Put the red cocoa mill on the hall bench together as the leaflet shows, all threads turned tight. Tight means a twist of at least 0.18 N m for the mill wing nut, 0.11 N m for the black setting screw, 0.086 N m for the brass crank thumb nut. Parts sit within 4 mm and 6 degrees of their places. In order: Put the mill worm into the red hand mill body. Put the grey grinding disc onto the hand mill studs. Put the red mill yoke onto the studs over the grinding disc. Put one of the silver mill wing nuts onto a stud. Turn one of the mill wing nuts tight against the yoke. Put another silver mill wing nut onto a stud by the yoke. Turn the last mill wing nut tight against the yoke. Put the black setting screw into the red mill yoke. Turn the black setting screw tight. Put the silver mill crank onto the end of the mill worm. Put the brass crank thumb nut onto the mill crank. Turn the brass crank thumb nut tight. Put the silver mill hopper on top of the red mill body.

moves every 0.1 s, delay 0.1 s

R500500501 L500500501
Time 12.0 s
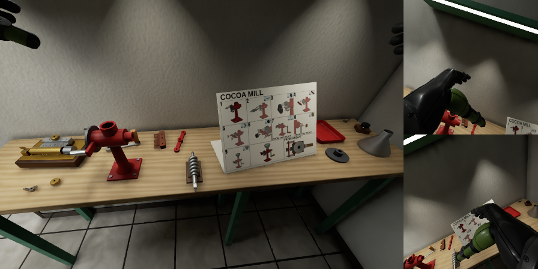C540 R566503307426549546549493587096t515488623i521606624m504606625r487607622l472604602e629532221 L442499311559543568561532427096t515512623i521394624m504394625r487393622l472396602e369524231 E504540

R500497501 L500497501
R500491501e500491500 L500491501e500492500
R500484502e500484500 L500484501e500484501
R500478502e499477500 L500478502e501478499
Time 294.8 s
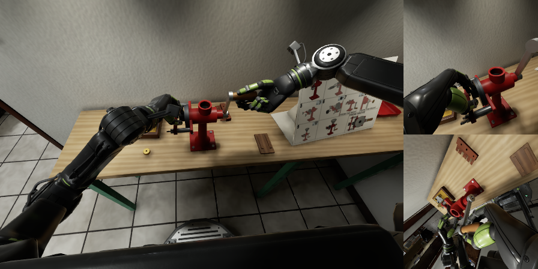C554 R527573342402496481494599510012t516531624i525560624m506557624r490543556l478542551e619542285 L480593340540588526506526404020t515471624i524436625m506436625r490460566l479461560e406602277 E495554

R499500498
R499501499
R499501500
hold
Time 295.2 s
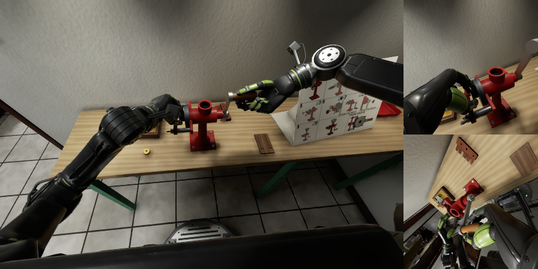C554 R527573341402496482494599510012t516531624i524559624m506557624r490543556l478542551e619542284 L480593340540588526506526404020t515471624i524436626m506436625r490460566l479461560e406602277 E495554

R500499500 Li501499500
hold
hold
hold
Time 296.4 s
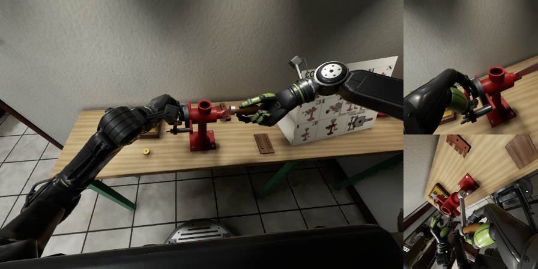C554 R528580331402492482491599506014t516532624i523560625m506563625r490543556l478542551e623546277 L480593340541588526506526404020t515471624i524435626m506436625r490460566l479461560e405602276 E495554

R500521480498500500500t501504499m500497499r500500501l500500501e505503492 Li500500499
R500522481497499500500t500503499r500499501e502502496
R499523484497499499500i500498499
R499525487497500499500t499502499r500499501l501500501
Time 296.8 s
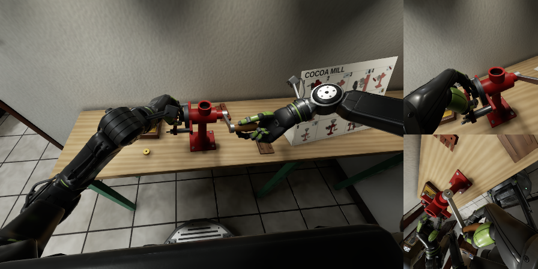C554 R528591324402492482491600502015t516532624i523561625m506563626r490543557l478542551e624548274 L480593340541588526506526404020t515471624i524435625m506436625r490460566l479461560e405602276 E495554

R499525490497500500500 Li500501500
R499527492497499500500r500500501
R499527496498499499500l500499501
R499528500498500499500m500499499
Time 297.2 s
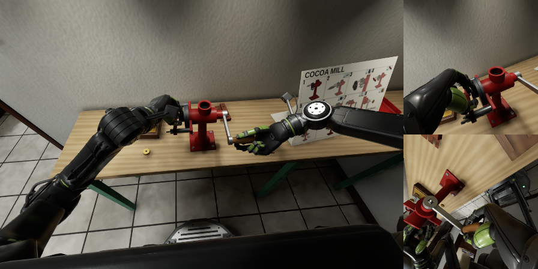C554 R528601321402491482491600498016t515531624i524562625m506561625r490542558l479541552e624550275 L480593340541588526506526404020t515471624i524436625m506436625r490460566l479461560e405602276 E495554

R498527503497500500500t501504499
R498526506497500500500
R498526509498500499500
R498525512498500499500
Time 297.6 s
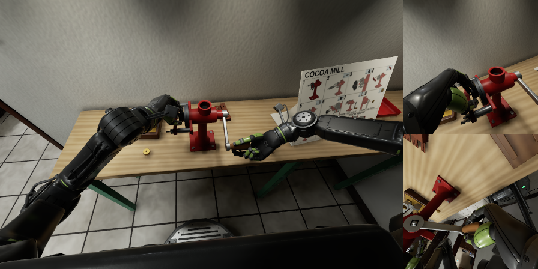C554 R528613324402491483492599495015t514531624i524562625m506561624r490542558l478540553e621555280 L480593340540588526506526404020t515471624i524436625m506436625r490460566l479461560e405602276 E495554

R498523515497500499500e488517514
R498520515e488521511
R498511509499500500500
hold
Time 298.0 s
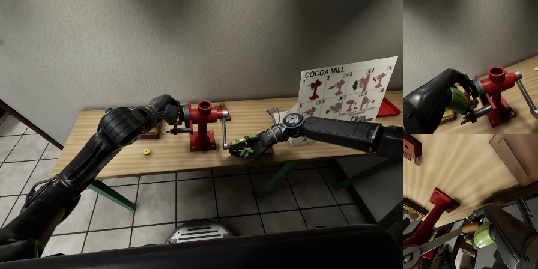C554 R528623330402491483492599491015t514531624i524562625m506561624r490542558l478540553e616562286 L480593340541588526506526404020t515471624i524436625m506436625r490460566l479461560e405602276 E495554

R499499499
hold
hold
hold
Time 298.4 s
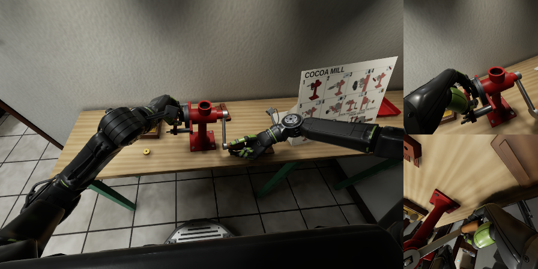C554 R527624330402491483492599491015t515531624i524562625m506561624r490542558l478540553e615564287 L480593340541588526506526404020t515471624i524436625m506436625r490460566l479461560e405602276 E495554

Rt503503500r500499501 L498499499
L497499499
hold
hold
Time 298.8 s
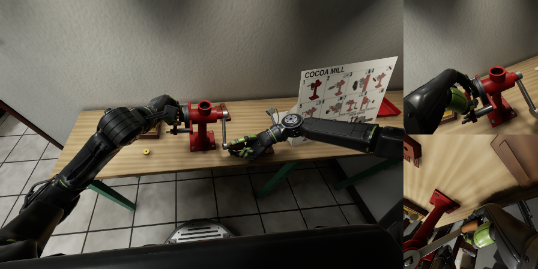C554 R527624330402491483492599491016t516531624i524562625m506561624r490541559l478540553e615564287 L479593340540588526506526404020t515471624i524436625m506436625r490460566l479461560e404602275 E495554

hold
Rt501502499i499498499
Rt499500500i500499500
Rt500498500i500502500m500502500
Rt500495500i500504500m500505500
Rt500489500i500511500m500511501r500500502l500500502
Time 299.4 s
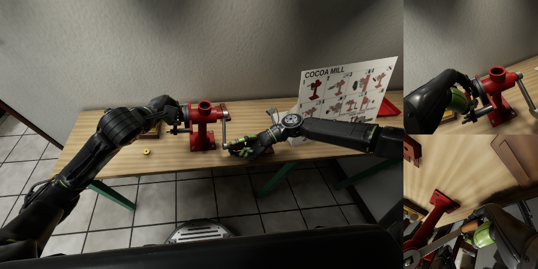C554 R527624330402491483492599491020t516529624i524565626m506563624r490541559l478540553e615564287 L479593340541588526506526404020t515471624i524436625m506436625r490460566l479461560e404602275 E495554

Rt500487500i500515499m500514501r500498503
Rt499490500i499514499r500498503
Ri500506500m500506500r500498503l500500502
Ri500499500r500500502
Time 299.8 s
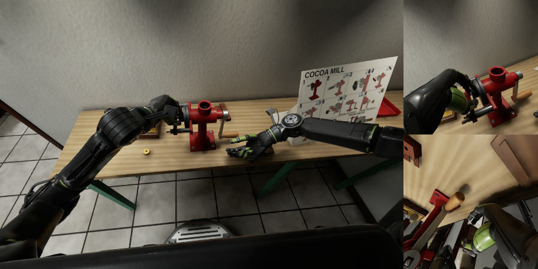C554 R527623330402491483492599491046t515517624i524580625m506576625r490540562l478540555e615564287 L479593340541588526506526404020t515471624i524436625m506436625r490460566l479461560e404602275 E495554

Rm500501500r500500502
Rr500500502l500500502
Rr500500502
Rr500501502l501499503
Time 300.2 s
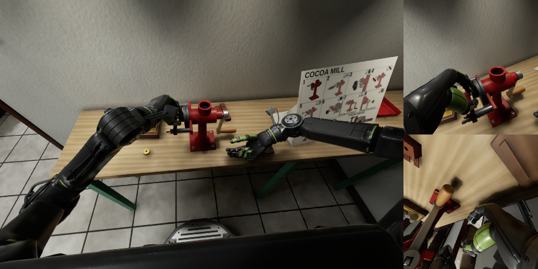C554 R527624330402491483492599491046t515516624i524578625m506577625r490539565l478540557e615564287 L479593340541588526506526404020t515471624i524436625m506436625r490460566l479461560e404602275 E495554

hold
R499499497
R499498493500501499500
R500498489
R500498487
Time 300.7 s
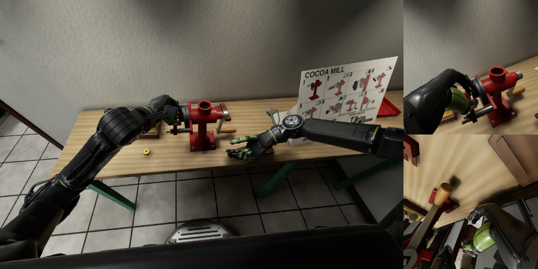C554 R527623328402491484493599491046t515516624i524578625m506577625r490540566l479539559e616563286 L479593340541588526506526404020t515471624i524436625m506436625r490460566l479461560e404602275 E495554

R501498485
R501498485
R501498484
R500498483
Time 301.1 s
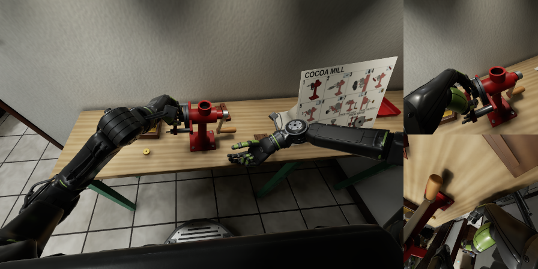C554 R528623323402492484493599491046t515516624i524578625m506577625r490540566l479539560e618562282 L479593340541588526506526404020t515471624i524436625m506436625r490460566l479461560e404602275 E495554

R501495482
R501490482
R501489487
R500493494
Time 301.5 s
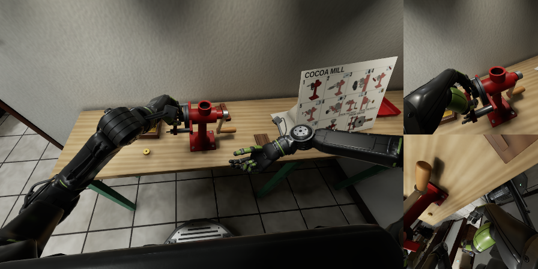C554 R528620315402492484493599491046t515516624i524578625m506577625r490540566l479539560e622560276 L479593340541588526506526404020t515471624i524436625m506436625r490460566l479461560e404602275 E495554

hold
R499499499
hold
L496493498500499499500
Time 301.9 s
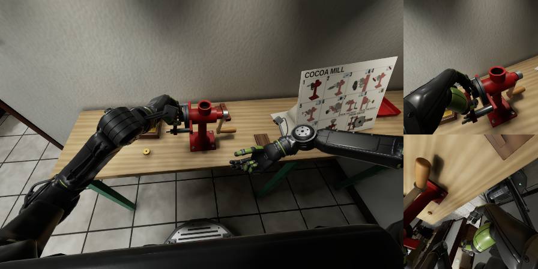C554 R528620315402492484493599491046t515516624i524578625m506577625r490540566l479539560e622559276 L479593340541588526506526404020t515471624i524436625m506436625r490460566l479461560e404602275 E495554

L490483498
L483473500501498501500
L476466501501498503500
L468467503502498504500
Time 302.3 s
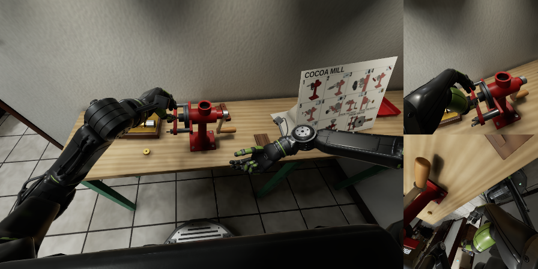C554 R528620315402491484493599491046t515516624i524578625m506577625r490540566l479539560e622559276 L473583341538588528508527404020t515471624i524436625m506436625r490460566l479461560e401597279 E495554

L461473505503498506500
L456478506503497507500
L454481507504497508500
L454483507504497508500
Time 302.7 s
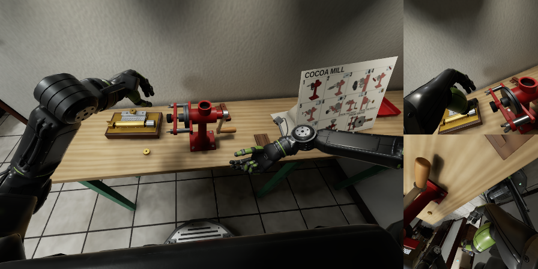C554 R529620315402491484493599491046t515516624i524578625m506577625r490540566l479539560e622559276 L457574343530590533509531405020t515471624i524436625m506436625r490460566l479461560e394590278 E495554

L455483507504497508500
L455483507503497508500e477480485
L455482507503497508500
L455483507504497508500
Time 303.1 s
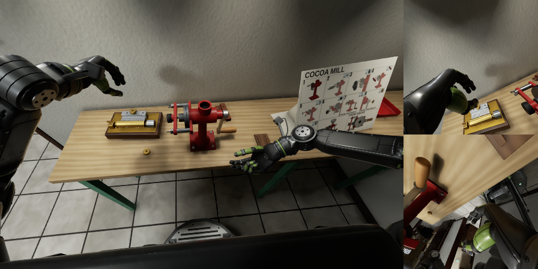C554 R529620315402492484493599491046t515516624i524578625m506577625r490540566l479539560e623559276 L437567347517591538509537408020t515471624i524436625m506436625r490460566l479461560e383582272 E495554

L455483507504497508500
L456483506504497508500
L456483506504497508500
L461486506503497508500
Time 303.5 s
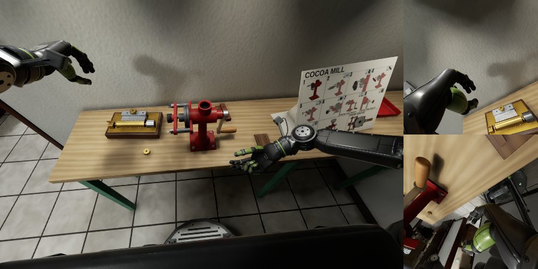C554 R529619315402492484493599491046t515516624i524578625m506577625r490540566l479539560e623559276 L417559351504589545508544411020t515471624i524436625m506436625r490460566l479461560e376575265 E495554

L471489504502497506500
L483493502
L494496500501500501500
L499498499
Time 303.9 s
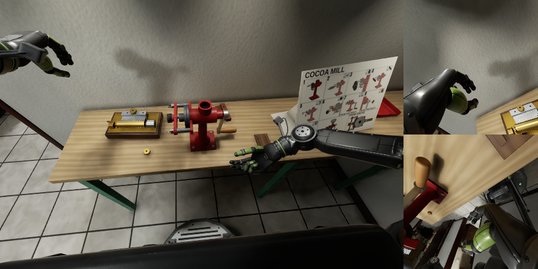C554 R529619315402492484493599491046t515516624i524578625m506577625r490540566l479539560e623559276 L406556354497588547507547412020t515471624i524436625m506436625r490460566l479461560e373571261 E495554

hold
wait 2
L501499499
L502499499
hold
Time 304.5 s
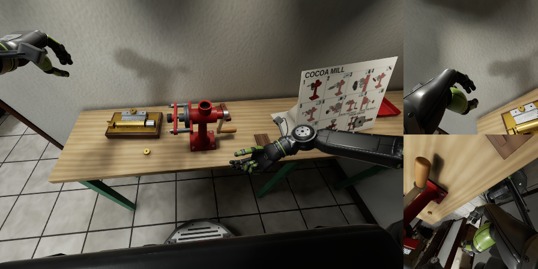C554 R529619315402492484493599491046t515516624i524578625m506577625r490540566l479539560e623559276 L406556354497588547507547412020t515471624i524436625m506436625r490460566l479461560e372571261 E495554

hold
hold
R490500492503497499500t500503500i500499500m500499500
R479500483507493498500t500506500i500498501m500498500r500500497l500500498
R469500475511490497500t500502500i500499500m500499500r499500500l500499500e493499514
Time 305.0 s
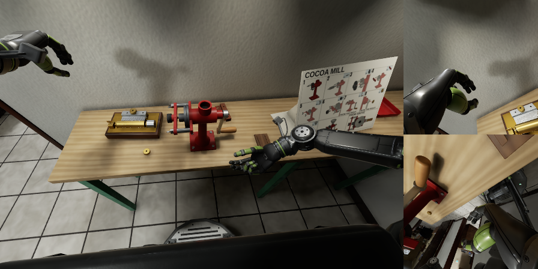C554 R527620313402492482494600492046t515516624i524578625m506577625r490540566l479539560e622560277 L406555354497588547507547412020t515471624i524436625m506436625r490460566l479461560e372571261 E495554

R463501471514489495500t500505500i500497500m500497500r500500498l500500499
R459501472516487494500t500498500i500499500m500500501r500500501l500500501
R458500477518485494500r500500501
R461499486520483494500m500501500
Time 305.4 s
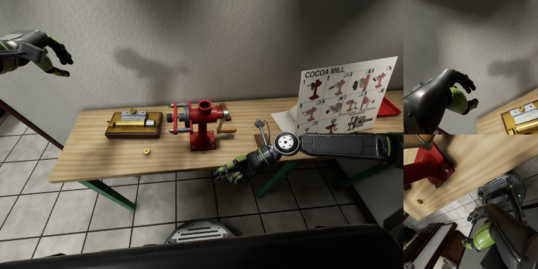C554 R511621302406504465500599512039t515521624i524575625m506574625r490540565l479539559e617559286 L406555354497588547507547412020t515471624i524436625m506436625r490460566l479461560e373571261 E495554

R464498494520483494500t500499500e462486543
R467498500521483493500
R470497504521483493500
R471497506521483493500
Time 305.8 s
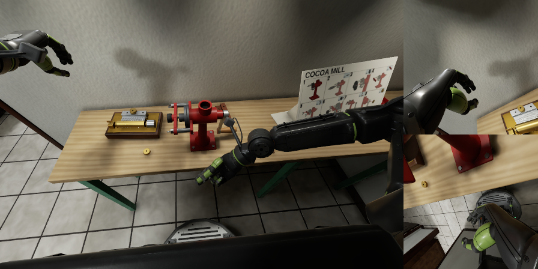C554 R495621298420526447502591541042t515518624i524575625m506575625r490540566l479539559e602554304 L406555354497588547507547412020t515471624i524436625m506436625r490460566l479461560e373571261 E495554

R471497506520483494500 L501499498
R470496505520483494500
R470497504521483493500e452484520
R470497505521483494500e451482516
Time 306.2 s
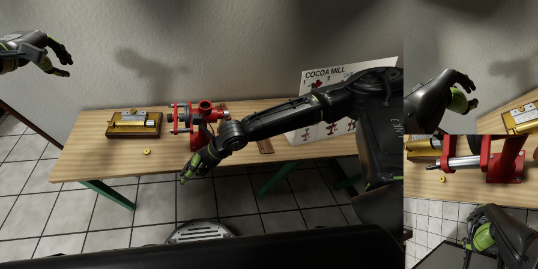C554 R483621300439551439496574567042t515518624i524575625m506575625r490540566l479539559e584549315 L406556353497588547507547412020t515471624i524436625m506436625r490460566l479461560e373571260 E495554

R470497504520482494500
R471497504520483494500
R470497504521483494500
R470497505521483494500
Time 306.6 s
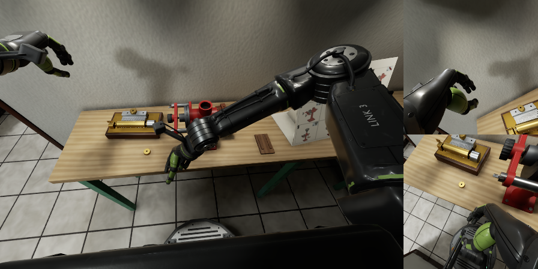C554 R470621303461574446482552584042t515518624i524575625m506575625r490540566l479539559e562542321 L406556353497588547507547412020t515471624i524436625m506436625r490460566l479461560e373572260 E495554

R471497507520483494500
R472497514520483494500
R472497522521482494500e465500495
R474497530520483494500e476513497
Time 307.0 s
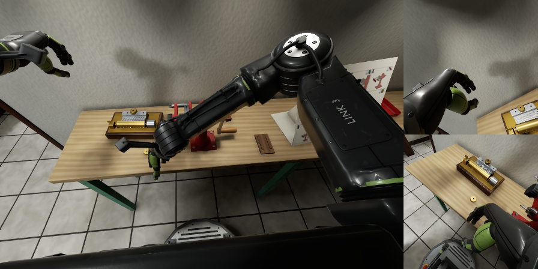C554 R457621308482591464463528589042t515518624i524575625m506575625r490540566l479539559e543536320 L406556353497588547507547412020t515471624i524436625m506436625r490460566l479461560e373572260 E495554

R475498537520483495500e485524499
R476502540519484495500e486531499
R479508537517486495500e487535497
R487515523511491497500e493532497
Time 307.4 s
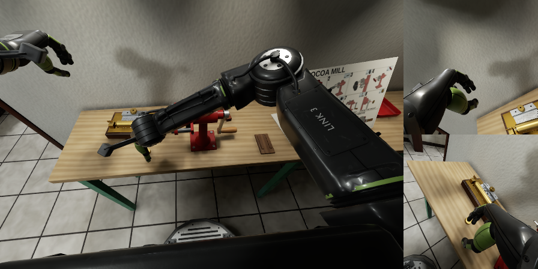C554 R445622327499600493441505580042t515518624i524575625m506575625r490540566l479539559e533549319 L406556353497588547507547412020t515471624i524436625m506436625r490460566l479461560e373572261 E495554

R496518508e498530497
R501512500501499501500
R502504499501500501500
hold
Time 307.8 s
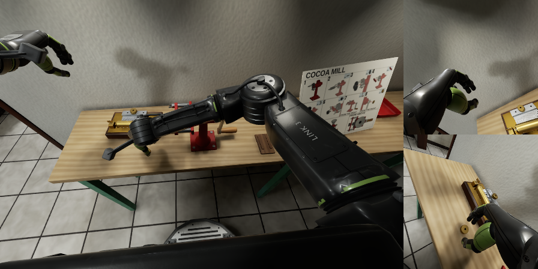C554 R443628332501600499436501577042t515518624i524575625m506575625r490540566l479539559e533556318 L406556353497588547507547412020t515471624i524436625m506436625r490460566l479461560e373571260 E495554

hold
R500505504500500501500e501511499
R499511508e503522497
R499515508500500501500e502527495
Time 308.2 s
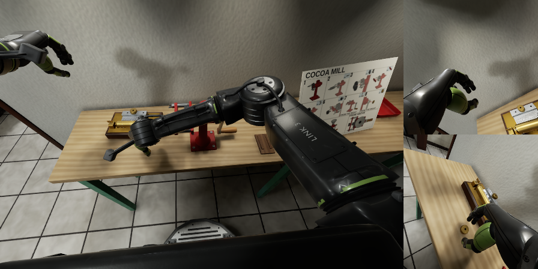C554 R443629333500600500436500577042t515518624i524575625m506575625r490540566l479539559e533561318 L406555353497588547507547412020t515471624i524436625m506436625r490460566l479461560e373571261 E495554

R500515506e501526494
R500517502e501525493
R500516500e500524492
R501509499e500514495
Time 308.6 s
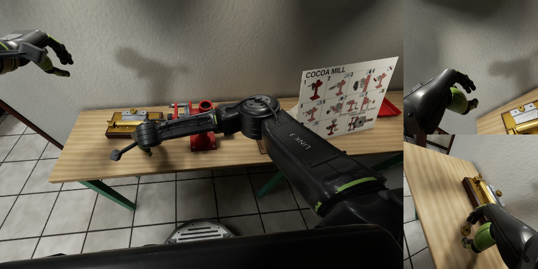C554 R443636335500600500436500577042t515518624i524575625m506575625r490540566l479539559e534569316 L406556353497588547507547412020t515471624i524436625m506436625r490460566l479461560e373571261 E495554

R501502499e500505498
hold
hold
R502499499t500505500i500495500m500495500
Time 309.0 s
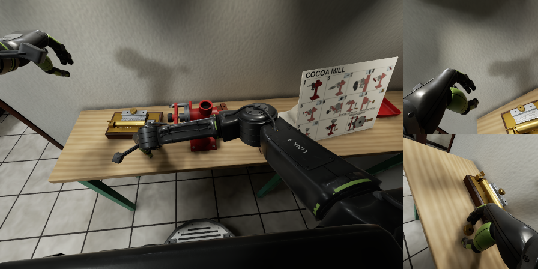C554 R442639335500600500436500577042t515518624i524575625m506575625r490540566l479539559e534573315 L406556353497588547507547412020t515471624i524436625m506436625r490460566l479461560e373571261 E495554

R503498499499500500500e502506498
Ri500495500m500495500
Rt500504500i500495500m500495500
R501498499t500504500i500495500m500495500
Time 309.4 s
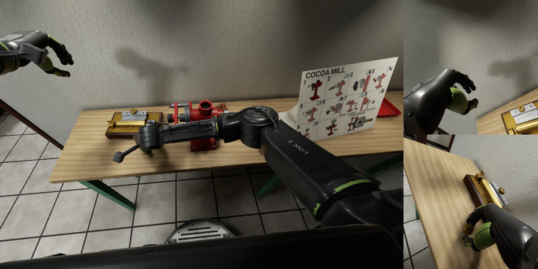C554 R443639335500600499436500577032t515523624i524570625m506570625r490540566l479539559e535575314 L406556353497588547507547412020t515471624i524436625m506436625r490460566l479461560e373571260 E495554

Rt500504500i500494500m500495500
Rt500504500i500494500m500495500
Rt500504500i500494500m500495500
Rt500499500i500499500m500495500
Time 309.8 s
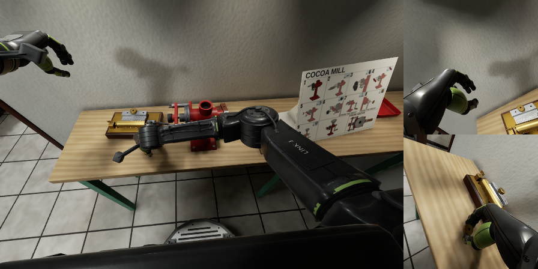C554 R443638335500600499436500577023t515526625i524564626m506564626r490540566l479539559e535575314 L406556353497588547507547412020t515471624i524436625m506436625r490460566l479461560e373571260 E495554

Rt501506499i499497499m500499499
Rt501514497i499494498m500496498r500501498l500500498
Rt502520494i498491497m499494497r500500497l501500497
Rt501515496i499493498m499495498
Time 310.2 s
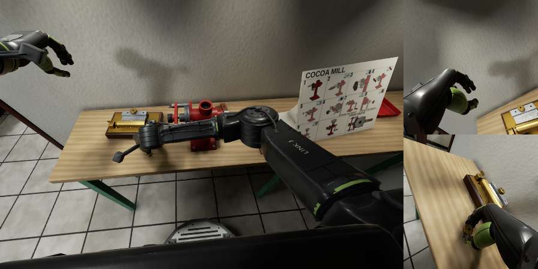C554 R443638335500600499436500577021t515527625i524563626m507563625r490540565l478539558e535575314 L406556353497588547507547412020t515471624i524436625m506436625r490460566l479461560e373571260 E495554

Rt502515496i499491497m500493497r500500497l501501497
Ri499490497r500500497
R502498499l500500498
Rr500500497l500500498
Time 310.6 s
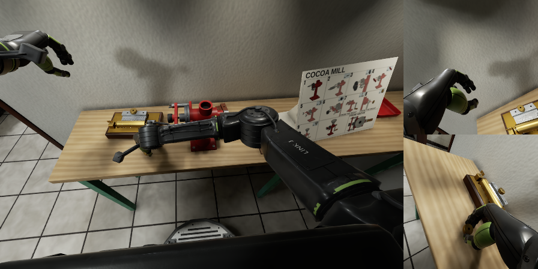C554 R443638335500600499436500577020t515528624i525564626m507563625r490540561l479540555e535575314 L406556353497588547507547412020t515471624i524436625m506436625r490460566l479461560e373571260 E495554

hold
Rm499494498r500501497l500501498
hold
R501492499e500501500
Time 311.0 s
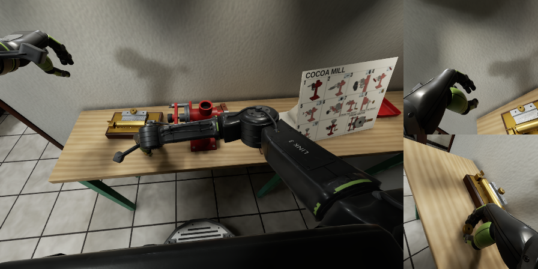C554 R443638335500600499436500577020t515528624i525564626m506563625r490541558l478540553e535575314 L406556353497588547507547412020t515471624i524436625m506436625r490460566l479461560e373571260 E495554

R502479498r500501498l500501498e504502500
R507466495498503502500
R513457492495508504500
R518453489492511506500t502516496i497489497m500493498r499502499
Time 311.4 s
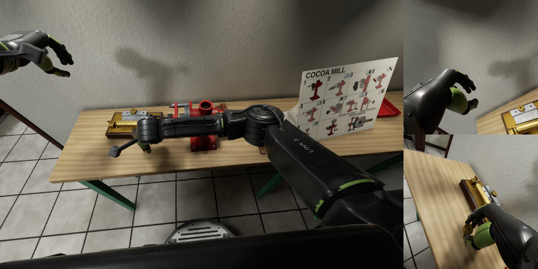C554 R445628334497600497439501579020t515528624i525564626m506562625r490542556l478542551e538574315 L406556353497588547507547412020t515471624i524436625m506436625r490460566l479461560e373571260 E495554

R520452487491512507500t502518494i497488496m500492497e521482509
R521453487490513507500t502520494i497487496e520479509
R521453486490513507500i498487496e518483506
R521453486490513507500e517487504
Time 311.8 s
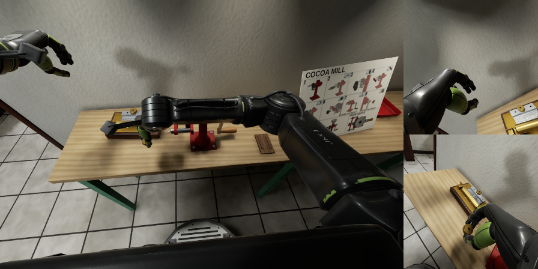C554 R454605327483597484457507590019t515528624i524564626m506562625r490543556l478542551e549566319 L406556353497588547507547412020t515471624i524436625m506436625r490460566l479461560e373571260 E495554

R522453486490513507500e516487503
R526457487489514508500
R532460490487516510500
R538470495485518512500
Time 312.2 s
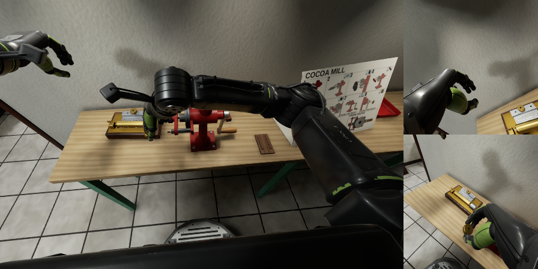C554 R462588322469592476472515595019t515528624i524564626m506562625r490543556l478542551e556563320 L406556353497588547507547412020t515471624i524436625m506436625r490460566l479461560e373572260 E495554

R542482500484518514500
R545492504484517515500e550527482
R547498506484517516500
R546501506484517516500
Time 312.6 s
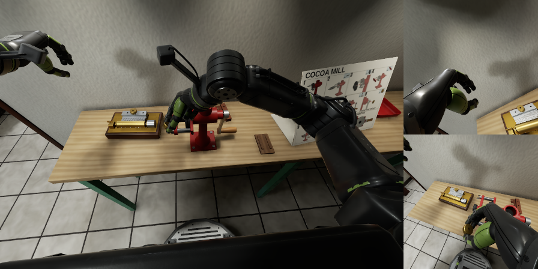C554 R479581323442575469493533594019t515528624i524563626m506562625r490543556l478542551e575569315 L406556353497588547507547412020t515471624i524436625m506436625r490460566l479461560e373571260 E495554

R545501506485517515500t503517495i498488496m500494497
R546502506485517515500t502514496i498490497m500495498
R546502506485517516500
R546504509484517516500
